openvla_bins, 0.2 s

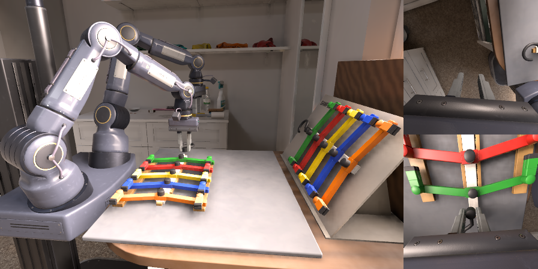R -67 53 942, 2 96 27, -99 -2 13, 21. L -24 -116 1162, 1 96 27, -45 25 -86, 30. Base. Camera 1190, -2 -96 -27

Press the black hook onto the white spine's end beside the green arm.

124 131 135 128 128 128 0 128 128 128 128 128 128 70 128 128 128
